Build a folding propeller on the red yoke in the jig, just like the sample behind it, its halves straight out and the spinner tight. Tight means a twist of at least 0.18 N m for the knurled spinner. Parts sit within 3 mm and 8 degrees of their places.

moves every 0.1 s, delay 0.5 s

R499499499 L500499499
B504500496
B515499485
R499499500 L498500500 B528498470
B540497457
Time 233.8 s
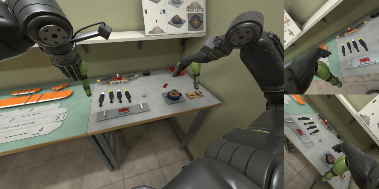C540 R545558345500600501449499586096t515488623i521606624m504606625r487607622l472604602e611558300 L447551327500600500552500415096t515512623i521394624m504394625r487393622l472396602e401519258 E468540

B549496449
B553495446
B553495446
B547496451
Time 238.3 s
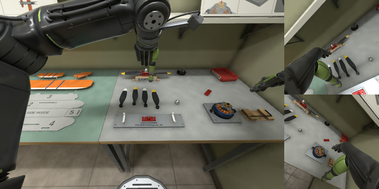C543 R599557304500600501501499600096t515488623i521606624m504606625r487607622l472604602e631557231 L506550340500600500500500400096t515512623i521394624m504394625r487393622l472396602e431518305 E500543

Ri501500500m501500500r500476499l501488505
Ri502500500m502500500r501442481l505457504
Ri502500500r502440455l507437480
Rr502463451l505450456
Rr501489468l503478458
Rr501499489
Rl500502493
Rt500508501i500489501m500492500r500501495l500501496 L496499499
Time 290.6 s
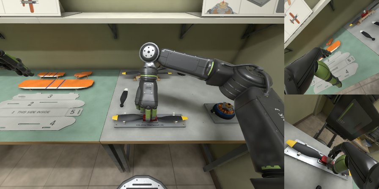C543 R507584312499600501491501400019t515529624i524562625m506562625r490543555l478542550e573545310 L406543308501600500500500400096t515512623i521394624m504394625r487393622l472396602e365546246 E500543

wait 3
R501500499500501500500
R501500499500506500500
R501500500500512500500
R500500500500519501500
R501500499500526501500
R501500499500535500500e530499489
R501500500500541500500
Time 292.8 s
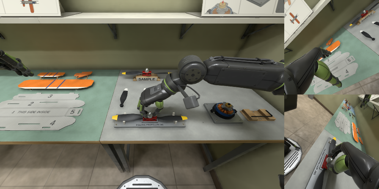C543 R507584313500600502402500522018t514529624i523562625m506562625r490543555l478542550e604533291 L406543308501600500500500400096t515512623i521394624m504394625r487393622l472396602e365546246 E500543

R501500500500543500500e464476511
R501500500500543500500
R501500499500544500500
R500500499500544500500e451480509
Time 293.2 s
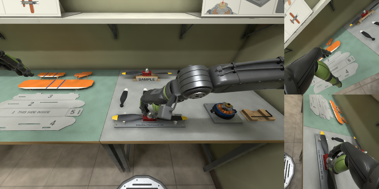C543 R507584312500600501426500567018t514529624i523562625m506562625r490543555l478542550e602525290 L406543308501600500500500400096t515512623i521394624m504394625r487393622l472396602e365546245 E500543

R500500500500544500500
R500500499500544500500
R500500499500543500500
R500500499500543500500e464496503
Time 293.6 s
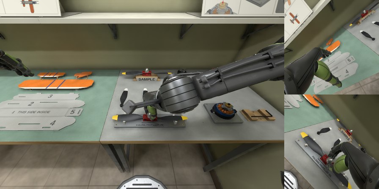C543 R507584312500600501481499598018t515529624i523562625m506562625r490543555l478542550e588516294 L406543308501600500500500400096t515512623i521394624m504394625r487393622l472396602e365546246 E500543

R500500499500543501500
R500500499500543501500e471496499
R501500499499543500500e471490493
R501500500499542500500e475491492
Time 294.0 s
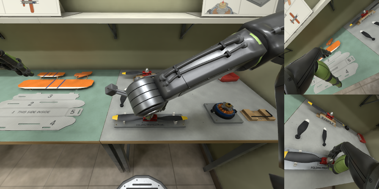C543 R507584312500600501552499586018t514529624i523562625m506562625r490543555l478542550e564509298 L406543308501600500500500400096t515512623i521394624m504394625r487393622l472396602e366545246 E500543

R500500500500537500500e481495494
R500500499500529500500e480488487
R500500499500518501500e483486486
hold
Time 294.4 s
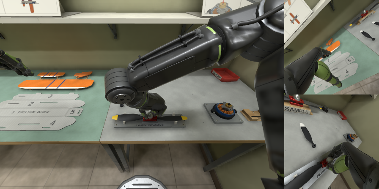C543 R507584312500600500593500537018t515529624i523562625m506562625r490543555l478542550e551506297 L406543308501600500500500400096t515512623i521394624m504394625r487393622l472396602e366545246 E500543

hold
hold
Rt501506499i499495499m500497499
Rt500501500i500499500m500499500
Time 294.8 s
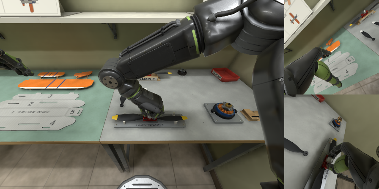C543 R506584312500600500600500493018t515529624i523563625m506563625r490543555l478542550e543501293 L406543308501600500500500400096t515512623i521394624m504394625r487393622l472396602e366545246 E500543

Rt500498500i500502500m500502500
R501500499t500496500i500504500m500504500
Rt500493500i500507500m500507500r500499501l500499501
Rt500495500i500507500m500507500r500499502l501497503
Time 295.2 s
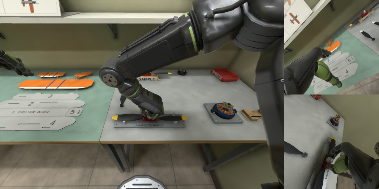C543 R506584312499600500600501492019t515529624i523563625m506563625r490543555l478542550e543501292 L406543308501600500500500400096t515512623i521394624m504394625r487393622l472396602e366545246 E500543

R501499500500500500500i500504500r500499505l500499504
Rr500499504l501498504
Rm501500500r500499506l500499505
Rr500499505
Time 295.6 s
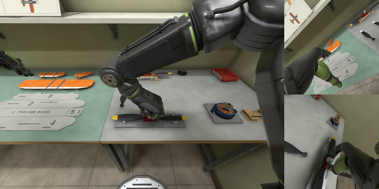C543 R506584312499600500600501493027t515525624i524567626m506567625r490543556l478542551e543501292 L406543308501600500500500400096t515512623i521394624m504394625r487393622l472396602e366545246 E500543

R501499499500492500500r500499505l500500504e504503504
R501498499500473500500r500500502l501500502e514507509
R502497500500456500500r500500501
R502497500500446500500
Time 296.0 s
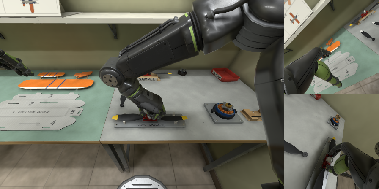C543 R506584312499600500600501493034t514522624i524572626m506572625r490541560l479540555e543501292 L406543308501600500500500400096t515512623i521394624m504394625r487393622l472396602e366545246 E500543

R501498499500443500500e533501501
R501499499500442500500
R501499500500442501500
R501499500500442501500e554510496
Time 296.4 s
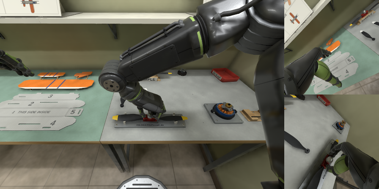C543 R507584312500600500596501529034t514522624i524572626m507571625r490540566l479539559e549503294 L407543308501600500500500400096t515512623i521394624m504394625r487393622l472396602e366546246 E500543

R502499499501443500500
R502499499501445500500
R501500500500447501500e556527489
R502500501500453501500
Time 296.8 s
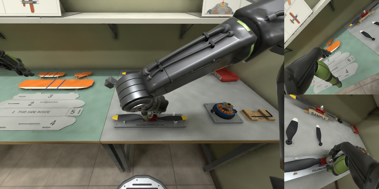C543 R507583312500600500540500592034t514522624i524572626m507571625r490540566l479539559e567504295 L406543308501600500500500400096t515512623i521394624m504394625r487393622l472396602e366546246 E500543

R502499501500458500500
R501499501500460500500
R501499501500461501500
R501500501500462501500e512528504
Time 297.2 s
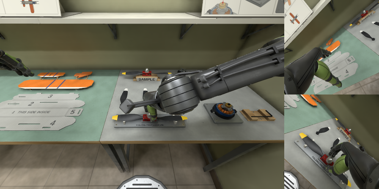C543 R507583312500600501467499594034t514522624i524572626m507571625r490540566l479539559e585511292 L406543308501600500500500400096t515512623i521394624m504394625r487393622l472396602e365546246 E500543

R501500501500461500500e506542513
R501500501500458500500e499554520
R501500500500454500500e489558524
R501500500501450500500e475547526
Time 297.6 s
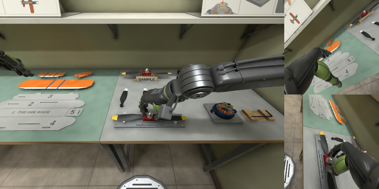C543 R507583312500600501417500556034t514522624i524572626m507571625r490540566l479539559e601521288 L406543308501600500500500400096t515512623i521394624m504394625r487393622l472396602e365546245 E500543

R501500500501445500500i500498499m500499500
R500499500500442500500t501502500
R500499500500441500500t501507499i500496499m500497499r500500499l500500499e452505524
R500500500500443500500t500511500i500491500m500490500r500500501l500500501
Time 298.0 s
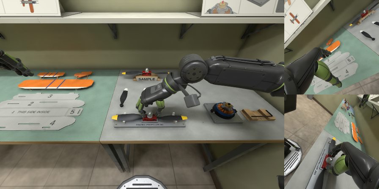C543 R507583312500600501400500491034t514522624i524572626m507571625r490540566l479539559e602544296 L406543308501600500500500400096t515512623i521394624m504394625r487393622l472396602e365546246 E500543

R500501499501447500500t500501500i500500501m500499500r500499500l500501500e456492515
R501501499501462500500t500505499i500498500m499497499r500500498l500500499e471484508
R501500499501483499500t501509497i499497498m499497498r500500497l501500497
Rt501512497i499494498m500494498r500500497l501500497
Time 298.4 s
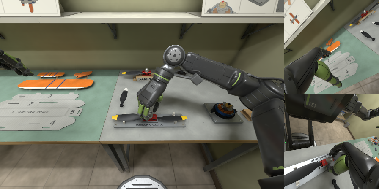C543 R507583312499600501432500426032t515523624i524570625m507571625r490540566l479539559e590552304 L406543308501600500500500400096t515512623i521394624m504394625r487393622l472396602e365546246 E500543

Rt501509498m500495499r500500497
Rr500500497l500500498
R501499499501510500500r500500497l500500498
R501499499501525500500r500500497l500500498
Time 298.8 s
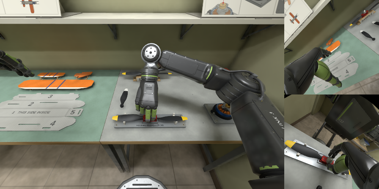C543 R507583312498600500492500400020t515530623i523565625m506565624r490540564l479539558e573549311 L406543308501600500500500400096t515512623i521394624m504394625r487393622l472396602e366546245 E500543

R501499499501538500500t501509498l500501498e531498490
R501499499500546500500r500501497l500501498
R501499499500550500500
R501499499500550501500i500495500m500495499l500501498e540493479
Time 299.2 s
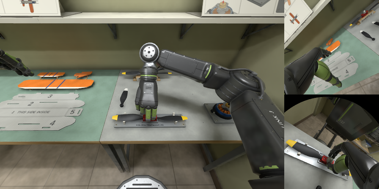C543 R507583312499600500490500400018t515531623i523565624m506564624r490540561l479539556e573549311 L406543308501600500500500400096t515512623i521394624m504394625r487393622l472396602e366545246 E500543

R501499499500550501500t501510498r499501499
R501500499500550501500
R500500499500548501500t501512497i499495499m500494499r499502499l500501499e525481479
R500500500500545500500e517472482
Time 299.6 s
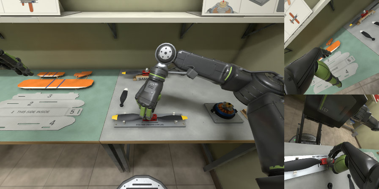C543 R507583312500600502436501423018t515531624i523564624m506564624r490540558l479540553e585548306 L406543308501600500500500400096t515512623i521394624m504394625r487393622l472396602e365545246 E500543

R501500500500543500500
R501500500500541501500
R501500500500541501500
R501500500500541500500e485473502
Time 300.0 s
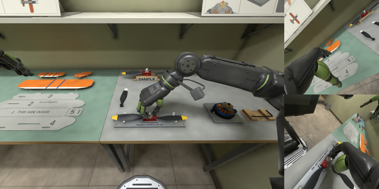C543 R507583313500600502401500487018t514531624i524563625m506564625r490541556l478541551e600545297 L406543308501600500500500400096t515512623i521394624m504394625r487393622l472396602e365546246 E500543

R500500500499542500500t503512496i499495498m499494497
R500500500499544500500e468474512
R501500501500547500500
R501500501500549500500e450475515
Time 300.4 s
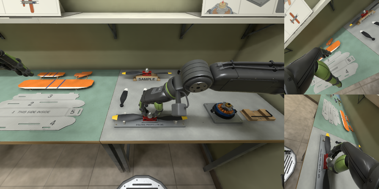C543 R507583312500600502412499547018t514531624i524563625m506564625r490543556l478542551e605534291 L406543308501600500500500400096t515512623i521394624m504394625r487393622l472396602e365546246 E500543

R500500500500550500500
R500500500500551500500e445482510
R501500500500551500500
R501500500500551500500
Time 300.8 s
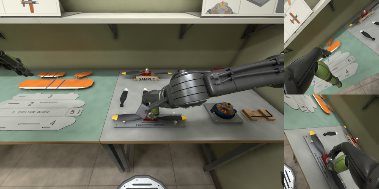C543 R507583312500600501466499594017t515531624i524564625m506563624r490543556l478542551e591521296 L406543308501600500500500400096t515512623i521394624m504394625r487393622l472396602e365546246 E500543

R501500500500550500500e457486498
R501500500500550500500e460478490
R501500500500551500500e462477485
R501500500500549501500t501508498i500497499m500497499e470485488
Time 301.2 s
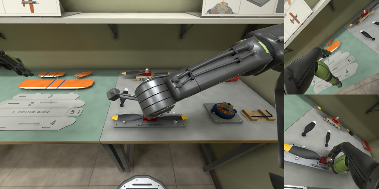C543 R507583312500600501531499595017t515531624i524564625m505563624r490543556l478542551e574514300 L406543308501600500500500400096t515512623i521394624m504394625r487393622l472396602e366545246 E500543

R501500500500543501500t500501500i500499500m500499500e477491491
R501500500500525501500t500498500i500502500m500502500e484491490
R500499499500490500500t500496500i500504500m500504500e500498497
R500499499500461500500t501494500i500507500m500506500r500499501l500499501
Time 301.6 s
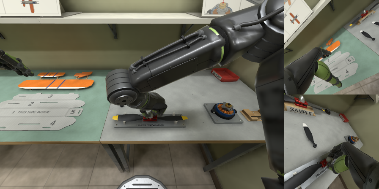C543 R507584312501600500592499540018t515530624i524563625m505563624r490543556l478542551e552506297 L406543308501600500500500400096t515512623i521394624m504394625r487393622l472396602e366546246 E500543

R501499499500447501500m500507500r501497503
R501498499500442500500m501505500r500498506l501498505e533500502
R501498499500441500500m501502501l501499503
R501499500500442500500t500499500r500500503l501499506
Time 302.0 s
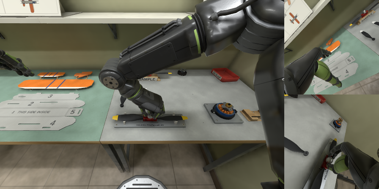C543 R507583312500600500599500510022t515528624i524566625m505565624r490543556l478542551e546502294 L407543308501600500500500400096t515512623i521394624m504394625r487393622l472396602e366545246 E500543

R501500500500442500500r500500502e553509496
R501499499500443500500r500500502l500499504
R501499499500445500500r500500502e560523492
R502499500500447500500r500500502
